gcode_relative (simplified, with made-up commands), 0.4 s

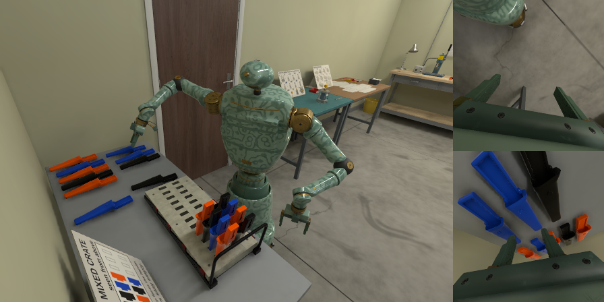R 343 -649 862, 41 -27 -87, 69 72 10, 52. L 338 326 627, 0 0 -100, 0 100 0, 110. Base. Camera 1238 289 1515, -81 -31 -49, -39 92 6

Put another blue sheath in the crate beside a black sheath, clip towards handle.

T1 G91 G1 X-66.1 Y-35.2 Z-22.5 A-7.6 B-1.5 C6.8 S52.1
